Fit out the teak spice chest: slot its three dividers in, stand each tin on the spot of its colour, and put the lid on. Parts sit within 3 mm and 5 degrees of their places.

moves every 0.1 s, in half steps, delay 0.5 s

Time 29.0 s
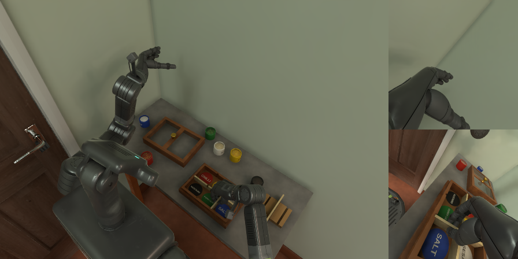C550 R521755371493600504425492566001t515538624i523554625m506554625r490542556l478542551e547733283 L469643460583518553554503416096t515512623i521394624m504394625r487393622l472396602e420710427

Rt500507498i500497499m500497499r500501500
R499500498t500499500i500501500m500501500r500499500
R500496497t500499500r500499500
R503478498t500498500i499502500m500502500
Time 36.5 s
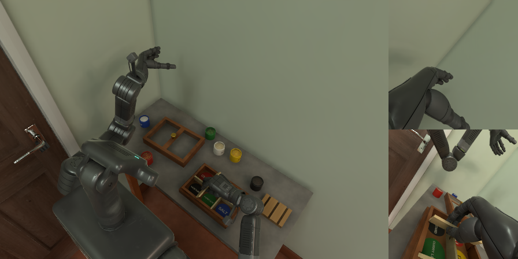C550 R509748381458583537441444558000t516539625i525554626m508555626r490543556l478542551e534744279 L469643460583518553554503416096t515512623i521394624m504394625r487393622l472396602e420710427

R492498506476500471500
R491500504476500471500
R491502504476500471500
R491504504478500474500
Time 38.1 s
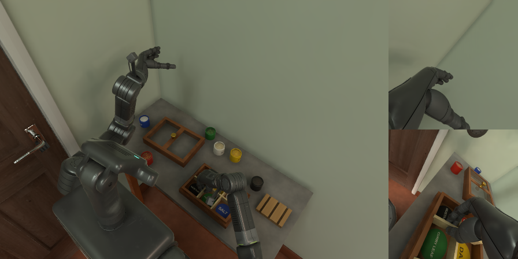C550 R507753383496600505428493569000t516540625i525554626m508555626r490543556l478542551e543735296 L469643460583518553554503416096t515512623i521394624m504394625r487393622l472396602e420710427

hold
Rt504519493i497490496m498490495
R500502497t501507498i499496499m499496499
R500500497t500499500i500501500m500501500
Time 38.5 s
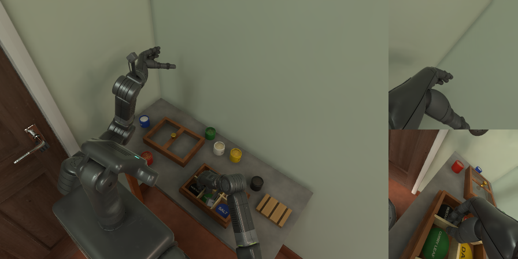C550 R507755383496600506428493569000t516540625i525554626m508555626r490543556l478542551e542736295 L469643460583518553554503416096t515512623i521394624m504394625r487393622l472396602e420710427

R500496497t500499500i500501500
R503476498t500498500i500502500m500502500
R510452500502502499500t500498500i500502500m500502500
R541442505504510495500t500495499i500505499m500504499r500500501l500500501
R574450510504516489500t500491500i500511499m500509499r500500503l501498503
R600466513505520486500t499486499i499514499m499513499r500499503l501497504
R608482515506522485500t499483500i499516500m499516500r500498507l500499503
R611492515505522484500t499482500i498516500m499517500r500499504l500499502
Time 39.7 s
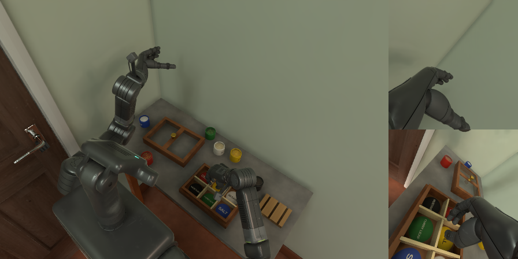C550 R521744385503600508435496576023t516529625i525567625m508567625r490542559l478540553e548730296 L469643460583518553554503416096t515512623i521394624m504394625r487393622l472396602e420710427

R580500510505518486500r500500502l500500502
R562504509504514489500r500499501l500500502
R545508507504510492500r500499501
R522506503
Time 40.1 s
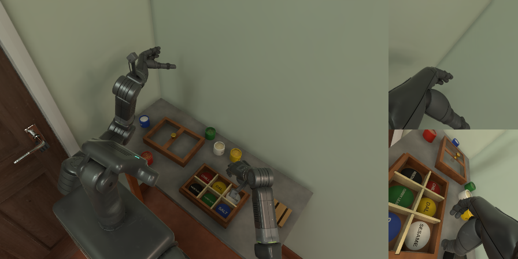C550 R544743389515598511447499585058t515511624i524583625m506584625r490541564l478540556e552725294 L469643460583518553554503416096t515512623i521394624m504394625r487393622l472396602e420710427

R507502500
hold
hold
hold
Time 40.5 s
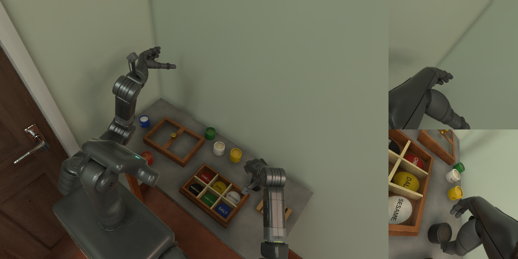C550 R561743392525596511458500591061t515509624i524585625m506584625r490541566l478539558e554723294 L469643460583518553554503416096t515512623i521394624m504394625r487393622l472396602e420710427

R497516500
R497532500
R497540500
R499530498502498499500
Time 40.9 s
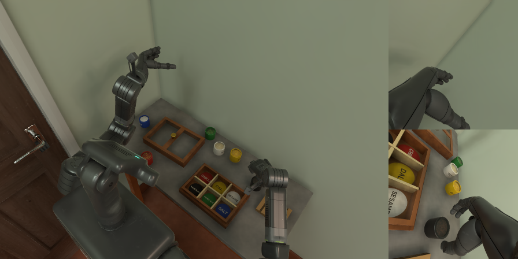C550 R565744392527596511460500592061t515509624i524585625m506585625r490540566l478539559e554723293 L469643460583518553554503416096t515512623i521394624m504394625r487393622l472396602e420710427

R499518498
hold
hold
hold
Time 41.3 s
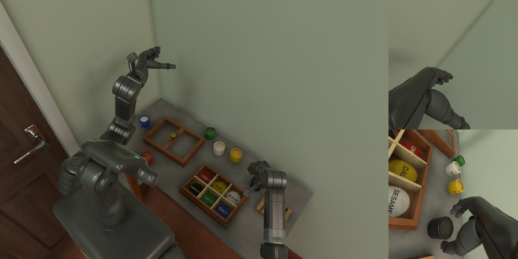C550 R565749392527596511460500592061t515509624i524585625m506585625r490540566l478539559e553724293 L469643460583518553554503416096t515512623i521394624m504394625r487393622l472396602e420710427

Rt500505500i500495500m500495500
hold
Rt500505500i500495500m500495500
Rt500504500i500495500m500495500
Rt500504500i500495500m500495500
Rt500499500i500495500m500495500
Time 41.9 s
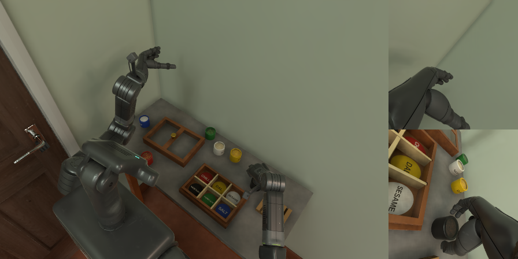C550 R565752392527595512460500591061t515509624i524585625m506585625r490540566l478539559e552726292 L469643460583518553554503416096t515512623i521394624m504394625r487393622l472396602e420710427

Rt500503500i500499500m500499500
Rt500510499i499497500m500497499r500500498l500500499
Rt501518497i499495499m500495498r500500497l501500497
Rt501519497i499493499m500493498
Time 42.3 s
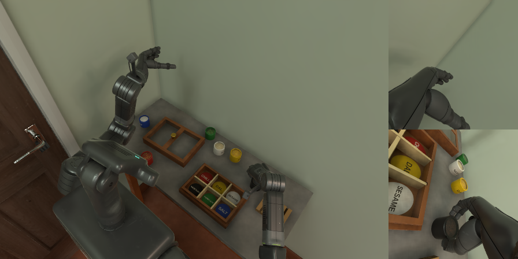C550 R565752392527595512460500591051t515513624i524579625m506579625r490540566l478539559e552726292 L469643460583518553554503416096t515512623i521394624m504394625r487393622l472396602e420710427

R496484498t501519497i499490498m500490498r500500497
R493462498500498500500t501517497r500500497l500500498
R479440495500490500500l500500498
R455432493500480500500r500500497l500501498
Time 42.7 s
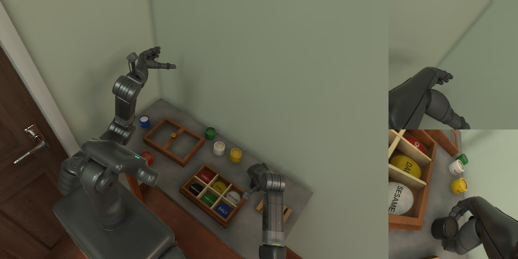C550 R565752392527595512460500591048t515514624i524577626m506577625r490540565l478539559e552726292 L469643460583518553554503416096t515512623i521394624m504394625r487393622l472396602e420710427

R434440492500472500500
R421460491500466500500t501518497r500501497l500501498
R418480491498464501500 L499498498
R418490491498462501500
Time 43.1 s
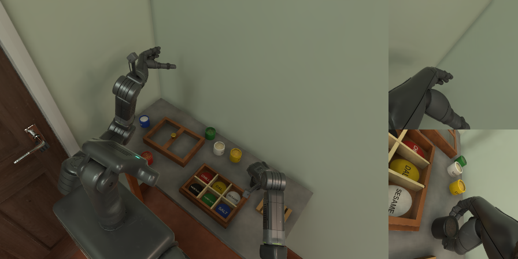C550 R564748392527595512459500591047t515515624i524577625m506577625r490540562l479540555e553725292 L469643460583518553554503416096t515512623i521394624m504394625r487393622l472396602e420710427

R418492491501462502500r500501498l500501498
R417496489501462502500
R417496489500462500500
R417496489500462500500t500518497r499501499
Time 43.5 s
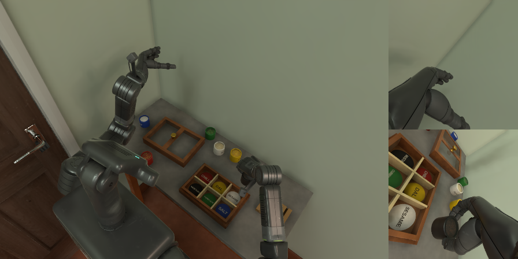C550 R550738391524595518441500581047t515515624i524576625m506577625r490540559l479541553e555722294 L469643460583518553554503416096t515512623i521394624m504394625r487393622l472396602e420710427

R418494491500464500500
R418494491500464500500
R418494491500464500500
R421498491500464503500
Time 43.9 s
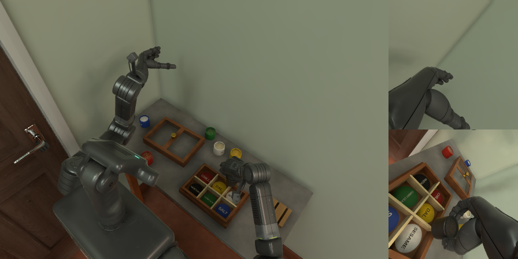C550 R533737390518595524421500562047t515515624i524576625m506577625r490541557l478542551e553723296 L469643460583518553554503416096t515512623i521394624m504394625r487393622l472396602e420710427

R428500491500468503500
R438502491500472500500
R451508494500476500500
R464514495500482500500
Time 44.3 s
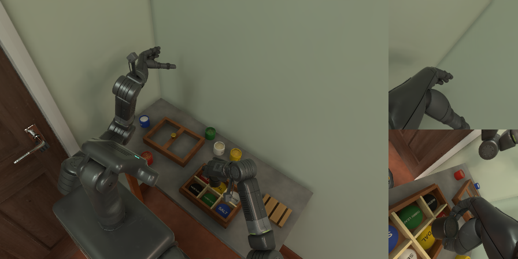C550 R516736388512595528408500539047t515515624i524576625m506577625r490542556l478542551e551724302 L469643460583518553554503416096t515512623i521394624m504394625r487393622l472396602e420710427

R476514495500490500500
hold
hold
R500498497501500502500
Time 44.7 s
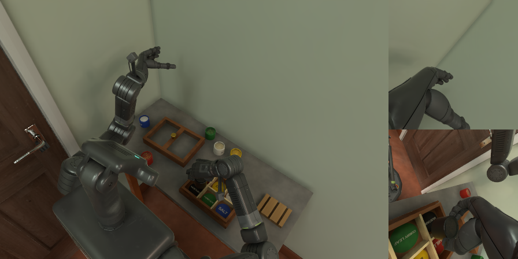C550 R502737387506595529402500518047t515515624i524576625m506577625r490542556l478542551e548725308 L469643460583518553554503416096t515512623i521394624m504394625r487393622l472396602e420710427

hold
hold
hold
hold
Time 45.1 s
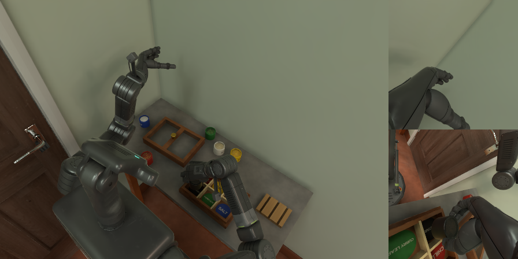C550 R497740387504595529401500512047t515515624i524576625m506577625r490542556l478542551e546726309 L469643460583518553554503416096t515512623i521394624m504394625r487393622l472396602e420710427

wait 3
R502510496
R504524495500498500500
R502532496
R502530496
R500528497502500499500
R500522497
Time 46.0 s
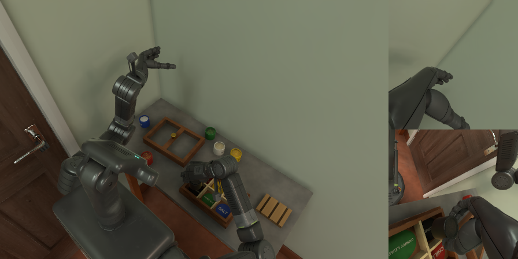C550 R497740387503595530401500512047t515515624i524576625m506577625r490542556l478542551e546726309 L469643460583518553554503416096t515512623i521394624m504394625r487393622l472396602e420710427

R500516497
R500510497
R499504498
R499500498
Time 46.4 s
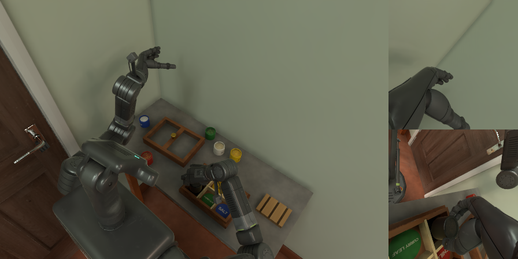C550 R498746386503595530401500511047t515515624i524576625m506577625r490542556l478542551e545729307 L469643460583518553554503416096t515512623i521394624m504394625r487393622l472396602e420710427

hold
hold
hold
Li501500500r500508501l500501501
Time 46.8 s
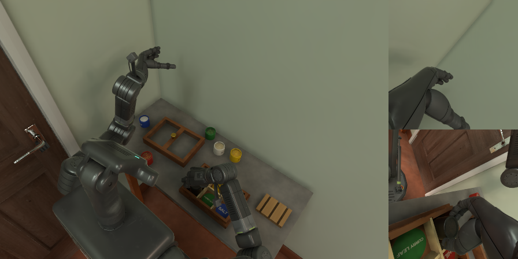C550 R498750386503595530401500511047t515515624i524576625m506577625r490542556l478542551e544730305 L469643460583518553554503416096t515512623i521394624m504394625r487393622l472396602e420710427

Li502500500m501500500r500538496l502520507
Lm502500500r502563471l505552499
Li502500500r502555450l507563472
Lr502529451l505543452
Lr501506471
Ll500500480
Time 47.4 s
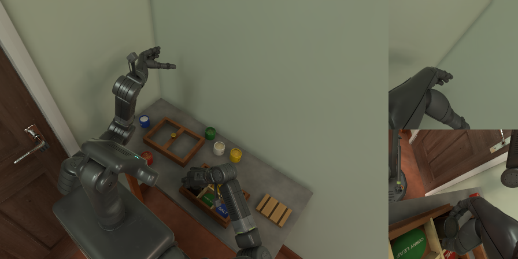C550 R498750386503595530401500511046t515515624i524576625m506577625r490542556l478542551e544730305 L469643460583518553554503416096t515512623i522394624m504394625r487398622l472397603e420710427

Lr501499497
Rt501509499i500496500m500495499 L503502498502502503500t500495501i500508501m500506500r500500498l501500498
R500498497t500501500i500499500m500499500 L509514498507508510500t500489501i500514501m500511500
Rt500499500i500501500m500501500 L516526498510514517500t500489501i500514501m500512500
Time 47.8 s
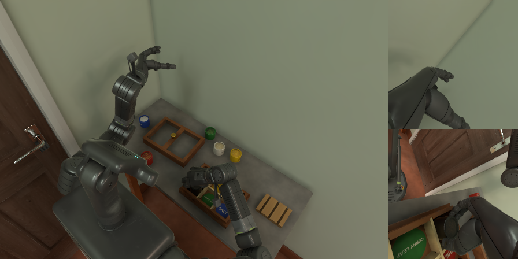C550 R498750386503595530401500511046t515515624i524576625m506577625r490542556l478542551e544730305 L469643460583518553554503416096t515512623i524395624m506394625r489460572l479462571e420710427

R500496497t500499500i500502500m500502500 L521534502512520523500t500487500i500511500m500512500
R500486497t500498500i500502500m500502500 L526540501513524528500t500488500i500504500m500512500
R499468498t500498500i500503500m500503500 L527544503513524528500t500494500i500504500m500505500
R501452494t500495500i500506500m500506500r500500503l500499503 L526544501515524526500t500495500i500503500m500505500
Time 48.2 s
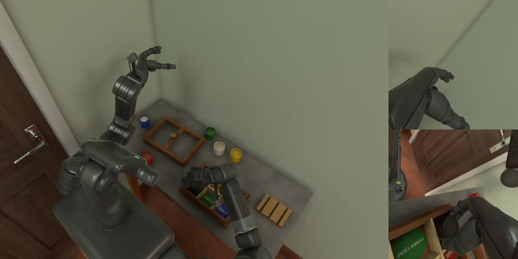C550 R498750386503595530401500511047t515515624i524577625m506577625r490542556l478542551e544730305 L469644460583519553553505415096t515510624i524399625m506397625r490460566l479461560e420710427

R504444489t500496500r500499504 L526542501516524528500t500490500i500505500m500503500l500500499
R517444472r500498508l501498506 L527542500516524528500t500498500i500501500m500502500l500500499
R532448449t500499500l500499503 L528542501516524528500t500492500i500504500m500505500
R544458428l500500503 L528542501514524529500t500504500i500499500m501500500l500500501
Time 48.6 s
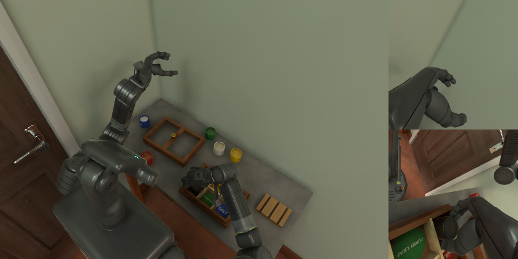C550 R498748386503595530401500511052t515512624i524579625m506579626r490542556l478542551e545730305 L474652460586529542538520410067t515494624i524412626m506412625r490460566l479461560e413715425

R550470416r500500502l500500502 L529540499514524529500
R553482411r500500502 L529542499513524528500e466492501
R553490411 L528544501515524526500m500499500e467490502
R553492413l501500501 L527544503515524526500l501500500
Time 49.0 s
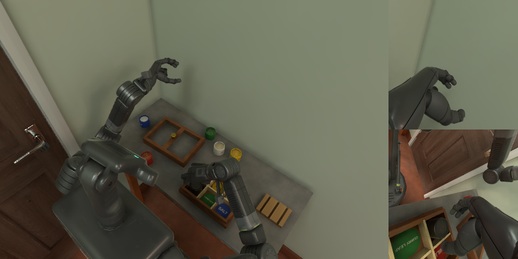C550 R500738383503595530401500511061t515508624i524584625m506585626r490540562l478540556e547726306 L479662461585542531516536408057t515488624i524416626m506415625r490460566l479461559e404719423

R551492415 L528544501516524528500
R547492423 L528540501516524528500
R540494433l500499501e503482420 L530542500516524528500
R533494443 L528544501514524529500
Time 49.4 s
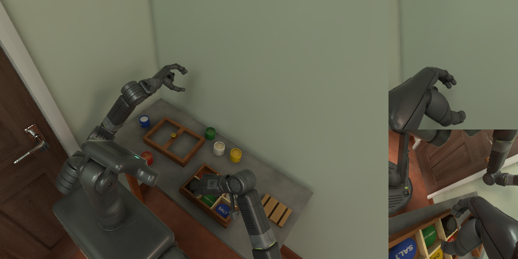C550 R510732366503595531401500511062t515508624i524584625m506585626r490540565l478540558e554723292 L485672461580556522492546411060t515491624i524415626m507416625r490460566l478461560e397719423

R525496457 L528544501513524528500
R517496470 L528542501515524526500
L528544501516522528500
L528544501516522528500
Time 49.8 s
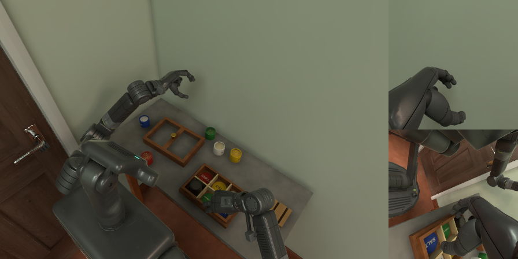C550 R520731350503595531401500511062t515508624i524584625m506585626r490540566l479540559e558719272 L491682462570569516468551420061t515491624i524415626m507416625r490460566l479461560e393716424

L530546500514524529500
L530546500513524528500
L530546500513524528500
L530548500516524528500
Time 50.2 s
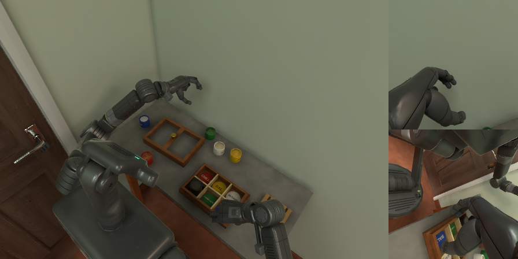C550 R525730342503595531401500511062t515508624i524584625m506585626r490540566l478539560e558716260 L496691462558580513445550433061t515491624i524415626m507416625r490460566l479461560e393713425

L530548500516524528500
L530550500516524528500
L529552499516524528500
L529556499516524528500
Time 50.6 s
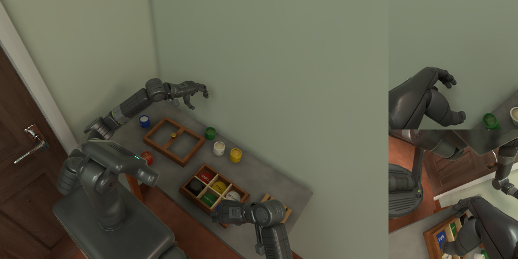C550 R525730342503595530401500511062t515508624i524584625m506585626r490540566l478539560e558716260 L502702462543589513426543449061t515491624i524415626m507416625r490460566l479461560e397710427

L529556499515524526500
L529562499513522528500
L529566499515522526500
L524570499513522525500
